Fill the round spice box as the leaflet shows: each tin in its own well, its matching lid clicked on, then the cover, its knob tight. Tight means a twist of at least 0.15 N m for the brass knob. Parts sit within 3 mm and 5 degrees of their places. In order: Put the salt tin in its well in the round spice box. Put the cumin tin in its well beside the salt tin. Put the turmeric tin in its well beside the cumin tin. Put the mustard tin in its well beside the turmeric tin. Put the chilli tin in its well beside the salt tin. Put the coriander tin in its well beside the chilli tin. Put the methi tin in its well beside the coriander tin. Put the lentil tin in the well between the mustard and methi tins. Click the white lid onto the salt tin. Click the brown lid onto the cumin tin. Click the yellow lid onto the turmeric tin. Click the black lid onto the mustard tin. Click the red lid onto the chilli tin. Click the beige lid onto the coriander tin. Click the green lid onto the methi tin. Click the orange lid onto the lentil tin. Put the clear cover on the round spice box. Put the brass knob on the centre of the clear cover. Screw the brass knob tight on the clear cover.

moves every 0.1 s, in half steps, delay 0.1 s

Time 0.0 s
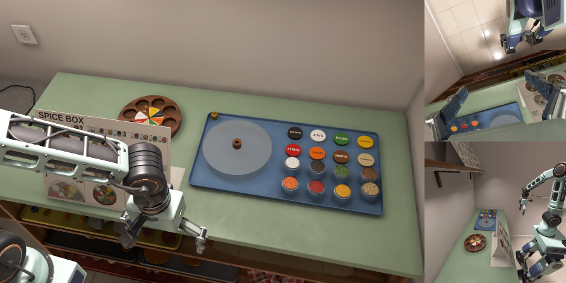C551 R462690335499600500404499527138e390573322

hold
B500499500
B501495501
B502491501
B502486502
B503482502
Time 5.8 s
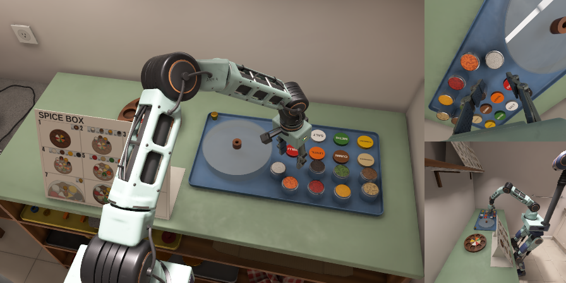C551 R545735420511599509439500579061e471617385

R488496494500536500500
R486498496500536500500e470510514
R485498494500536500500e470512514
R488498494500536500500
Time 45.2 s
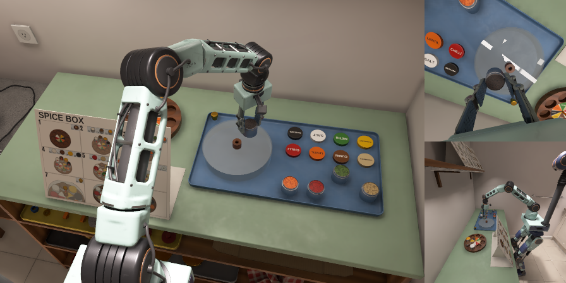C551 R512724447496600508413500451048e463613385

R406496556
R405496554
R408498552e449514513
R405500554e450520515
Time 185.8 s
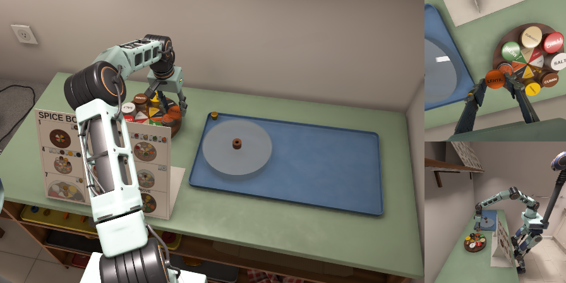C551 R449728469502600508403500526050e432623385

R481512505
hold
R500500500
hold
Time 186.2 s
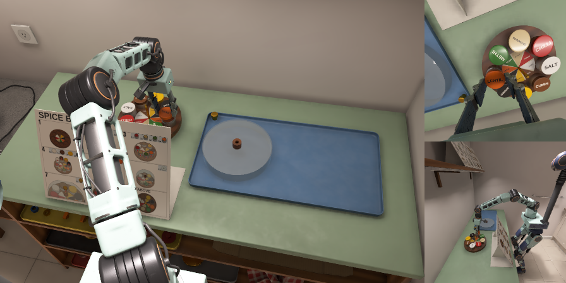C551 R444731470502600508404500527050e429626385

R500504500
R504514502
R507528502
R505534503
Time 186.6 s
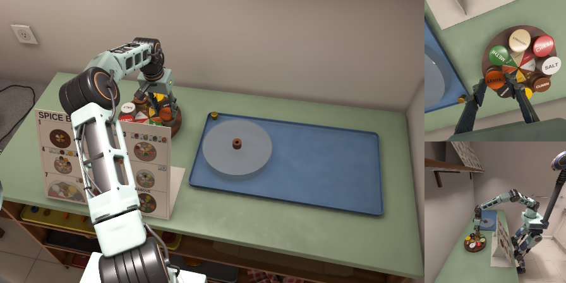C551 R444732471502600508404500527050e429627386

R501530502
R500528500
R500530500
R501530502
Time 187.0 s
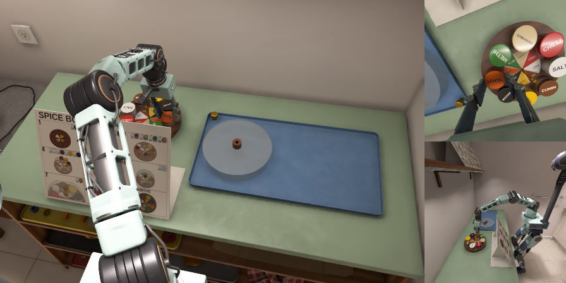C551 R445738471502600509404500527050e429630387

hold
hold
hold
R500510500
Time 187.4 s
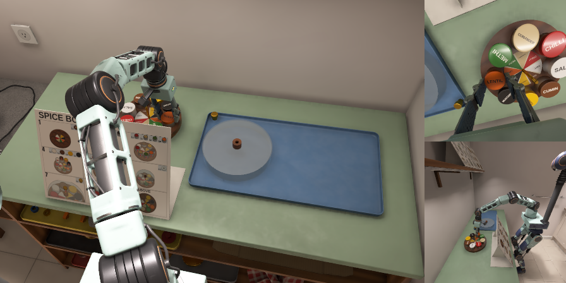C551 R445739471502600509404500527050e430631388

R500502500
hold
R500502500500500500510
hold
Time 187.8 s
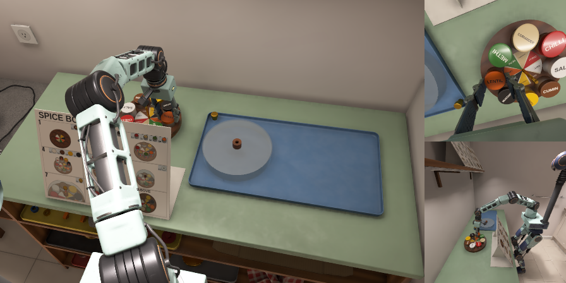C551 R445739471502600508404500527050e430631388

hold
R500498500
R501494502
R504478507
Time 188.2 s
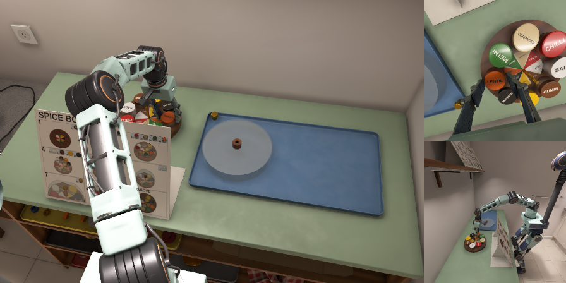C551 R445739471502600508404500527060e430631388

R504462512
R502470509
hold
hold
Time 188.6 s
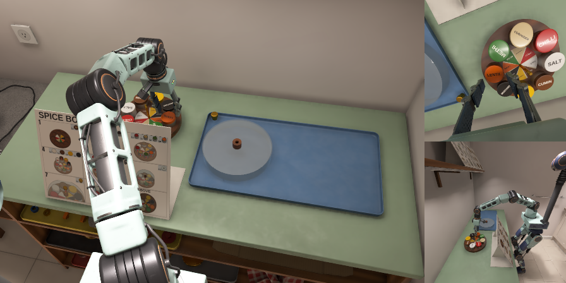C551 R445733473502600509404500527060e431629387

R500502500499500498472
hold
R500500500500500500500
hold
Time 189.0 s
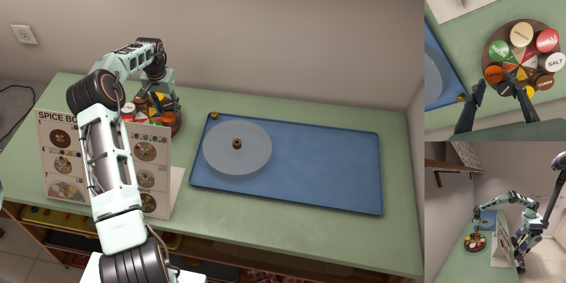C551 R445734473503600508404501527049e431630387

hold
hold
R500502500
R500506500
R500510500
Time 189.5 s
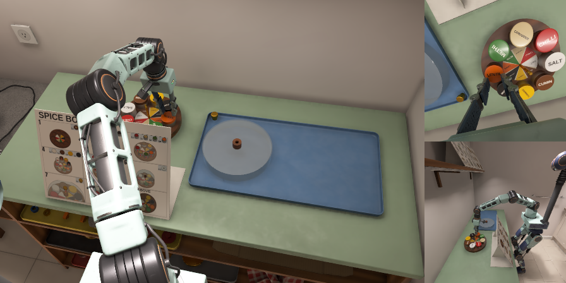C551 R445734473503600508404500527032e431630387

R500510500
R500510500
R500510500
R500514500
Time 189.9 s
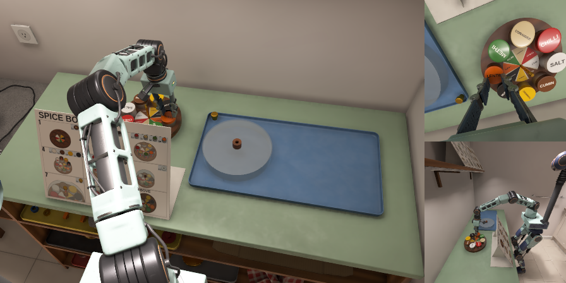C551 R445735473503600508404500527032e431631388

R500520500
R501526502
R501528502
hold
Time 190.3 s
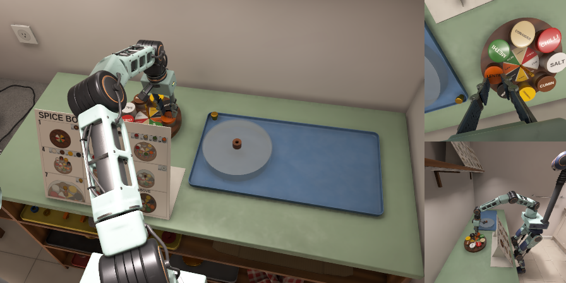C551 R445736473502600509404500527032e431631388

hold
R500514500
R501500502500500500511
R504484499
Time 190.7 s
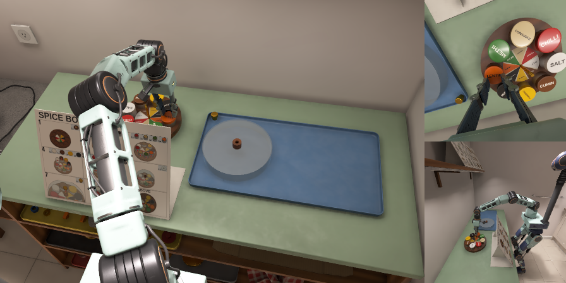C551 R445736473502600508404500527033e431631388

R512468496
R540460483500500500500
R570464469497500500500e523460487
R586472460496502501500e528462487
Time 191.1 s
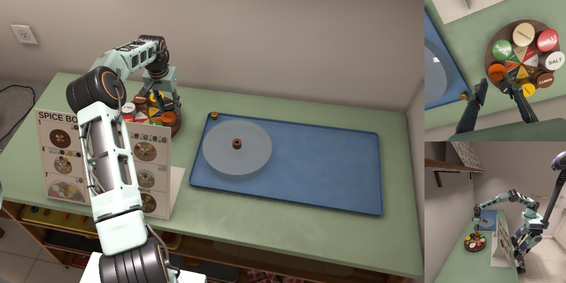C551 R447731472502600508404500527044e433626386

R588480459
R592484458497500500500
R594488457496500501500
R594492457
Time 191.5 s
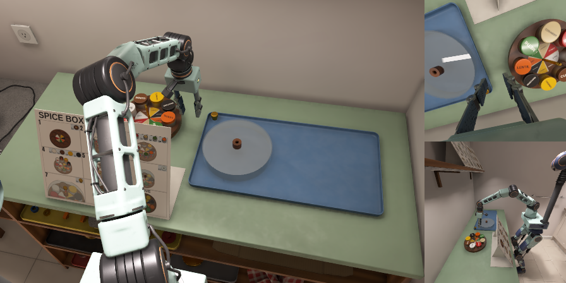C551 R468725463502600506404500527044e440618384

R595496456497500500500
R591496457497500500500
R590498458496500501500e540494498
R592498458
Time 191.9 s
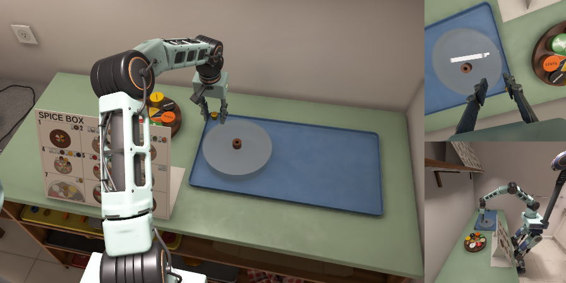C551 R489724453501600505404500527044e451613382

R594500457496500498500
R594502457496500498500
R591506459496500501500
R591510459
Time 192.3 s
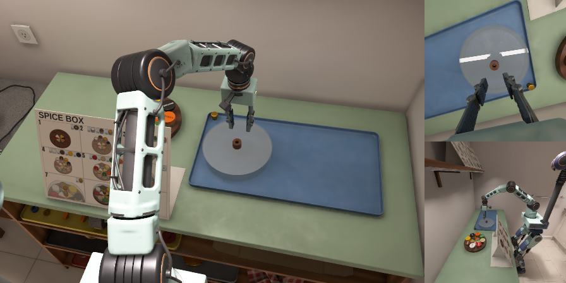C551 R507723445501600503404500527044e461612381

R585512462497500500500
R560518472
R533522483
R515514493
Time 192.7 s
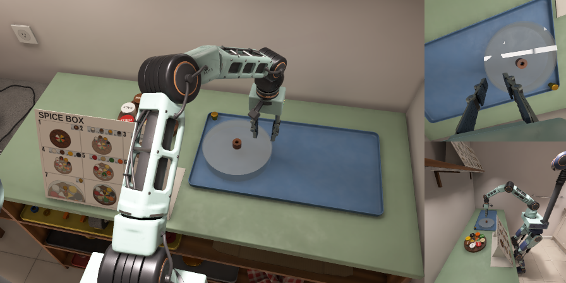C551 R526726437500600500404500527044e472615381

hold
hold
hold
hold
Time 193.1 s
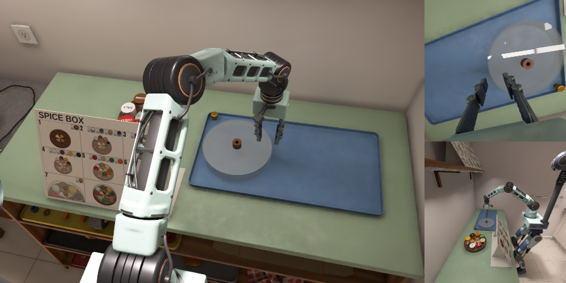C551 R529728435500600500404500527044e474616381

B500504500
B500512500
B500520500
R496500501 B500525500
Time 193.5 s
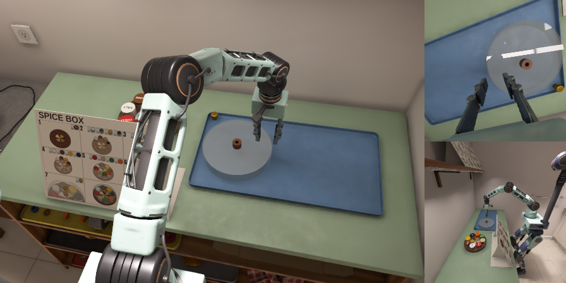C551 R527728436500600500404500527044e471615382

B500529500
B499531500
B499530501
B500527501
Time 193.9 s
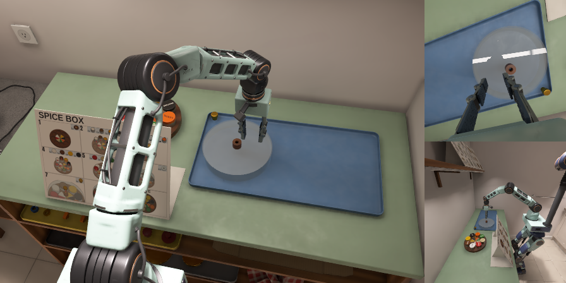C551 R514728438500600500404500527044e459615384

B500522500
B500515500
B500507500
hold
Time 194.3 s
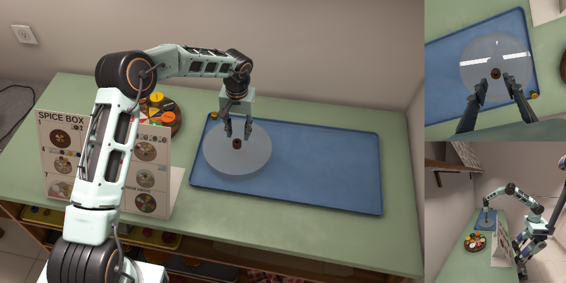C551 R504728440501600500404500527044e449615386

hold
hold
hold
hold
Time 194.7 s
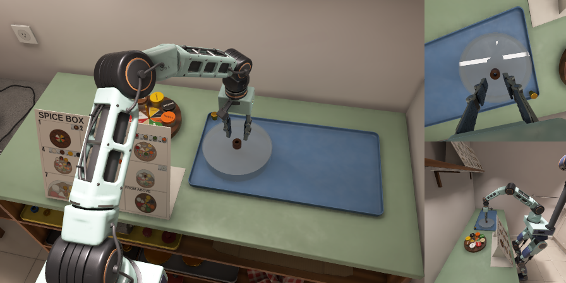C551 R504728440500600500404500527044e449615387

R499510496
R497518493
R498514494
hold
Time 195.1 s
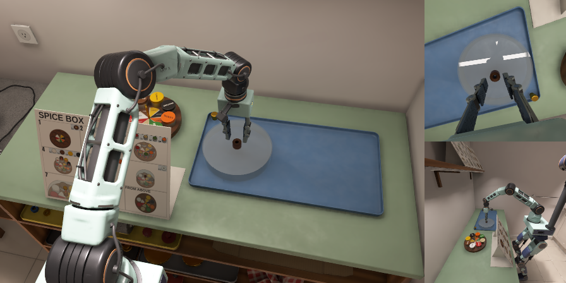C551 R504730440500600500404500527044e449616387

hold
hold
R501516502
R503530500
R502536499
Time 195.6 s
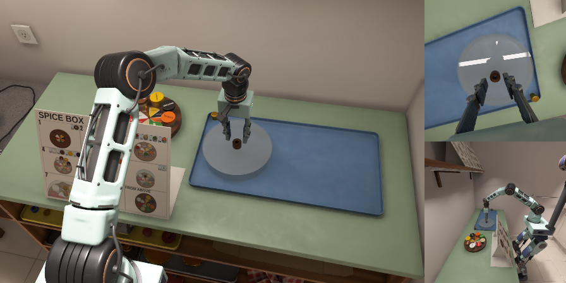C551 R504732440500600500404500527044e450617387

R500530500
R500518500
hold
hold
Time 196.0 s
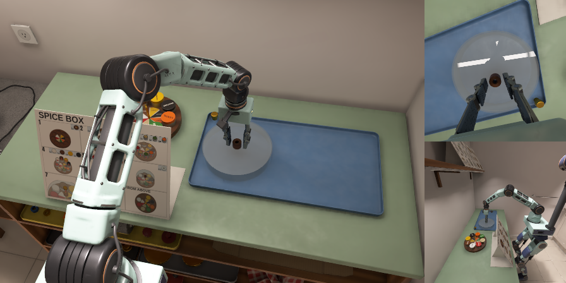C551 R504738439500600500404500527044e451620389

R500498500500500500460
R500500500500500500460
R500500500500500500460
R500500500500500500465
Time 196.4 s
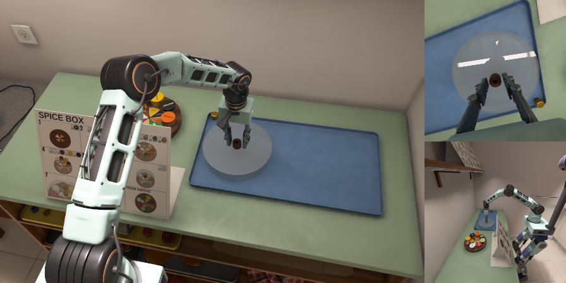C551 R504738440500600500404500527040e451620389

hold
hold
hold
hold
R500480500
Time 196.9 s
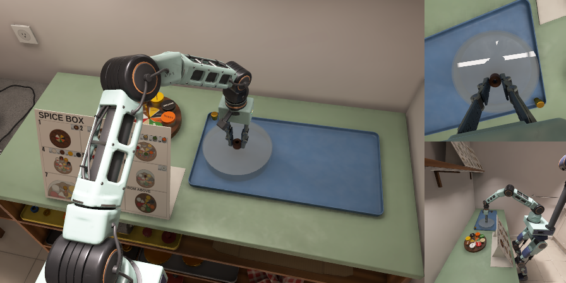C551 R504738440500600500404500527029e451620389

R496460501
R478438510500496500500
R454428522498492501500
R431436533498490501500
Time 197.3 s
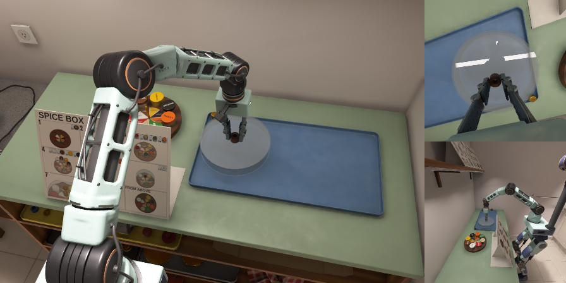C551 R502730440500600500403500526029e449615387

R421452539500488500500
R413462542500488500500e448486499
R410468542500490500500e449492500
R409472543500490500500e454496501
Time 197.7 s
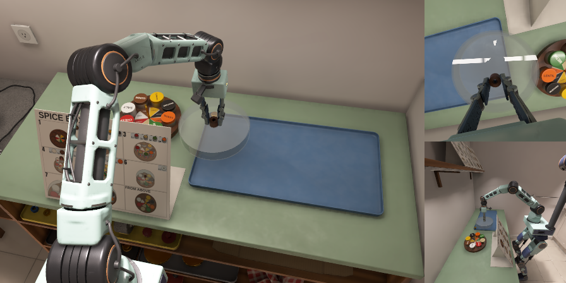C551 R483718449500600500401500517029e439610385

R409476543501488502500e460500502
R407478544501488502500
R407482544500490500500
R409486543500490500500
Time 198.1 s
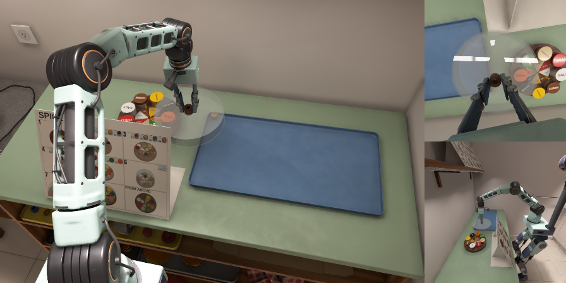C551 R463713459500600500400500509029e429610385

R406486546501488502500
R409488543501488502500
R407490544501488502500
R409494543500490500500
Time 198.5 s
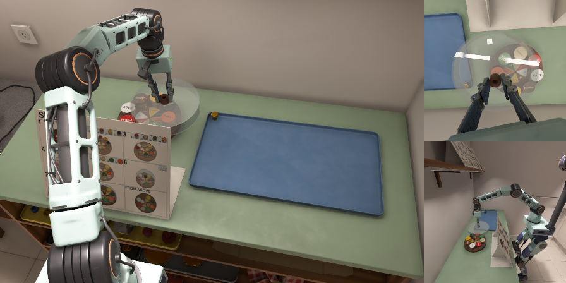C551 R445711467500600500400500501029e422614387

R412498541500490500500
R433506531501492502500
R461510519
R484508508501498502500
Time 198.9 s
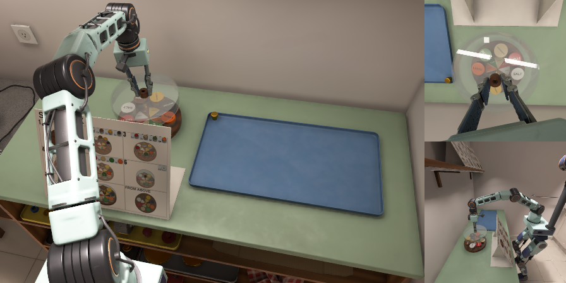C551 R428711476500600499400500494029e416622391

hold
hold
hold
hold
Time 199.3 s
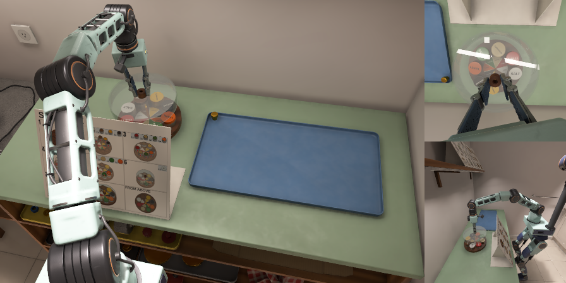C551 R425712477500600500400500493029e416623392

hold
R502498499
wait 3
R500514503
R499532506
R499546506e494524508
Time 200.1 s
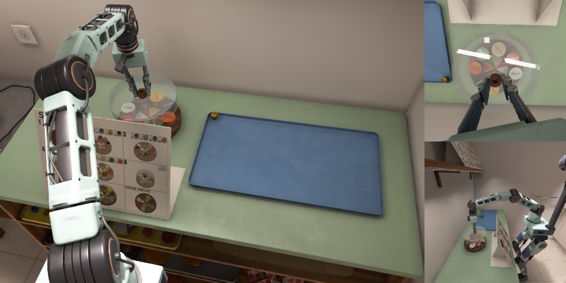C551 R426713477500600500400500493029e416624392

R500550503e491524508
R500544500
R502534499
R502528499
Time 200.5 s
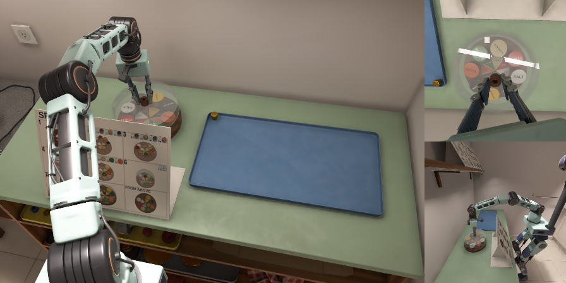C551 R425723478500600499400500493029e415629394

R499528498
R500528500
R500524500
R500512500
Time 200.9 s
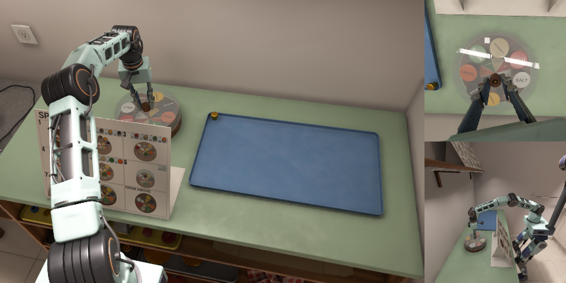C551 R426731478500600500400500493029e415632395

hold
hold
R500500500500500500515
hold
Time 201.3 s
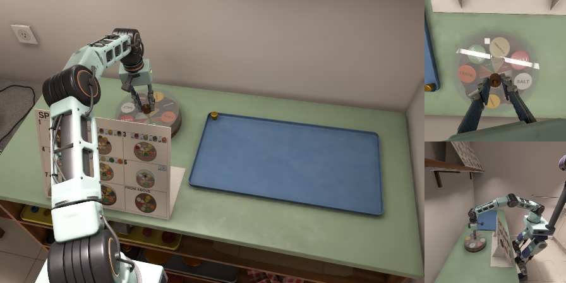C551 R426732478500600500400500493029e415633396

hold
hold
R500498500
R500480500
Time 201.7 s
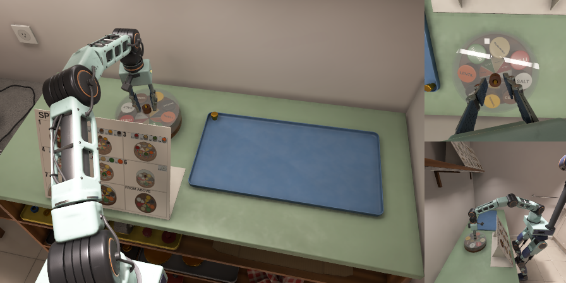C551 R426732478500600500400500493044e415633396

R503458500
R514434499
R536428499503500500500
R568450501
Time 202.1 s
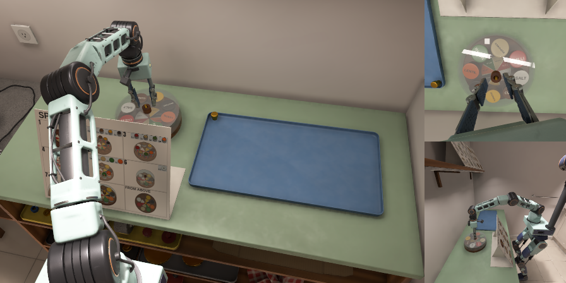C551 R426726478500600500400500493044e416629394

R597480501503500500496
R609502501503500500500
R608510503503500500500
R607518501504500499500e552516510
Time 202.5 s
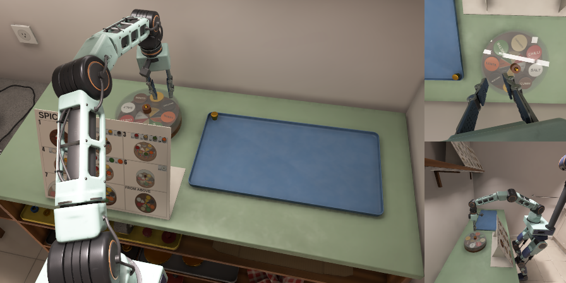C551 R443717478500600502400500493042e425625394

R607526501504500499500e552522510
R602534502504500499500e556530509
R601542503504500499500e560540510
R592556502506500501500e556544509
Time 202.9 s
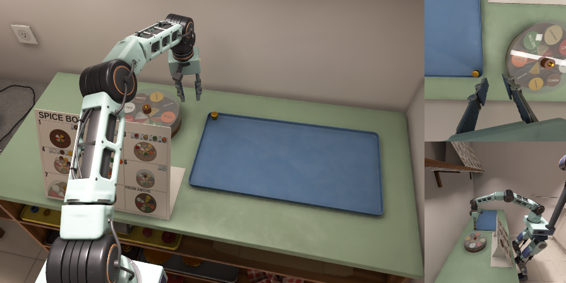C551 R466722478500600505400500493040e438630396

R574564502
R547562501
R520548502504500499500
R506526501
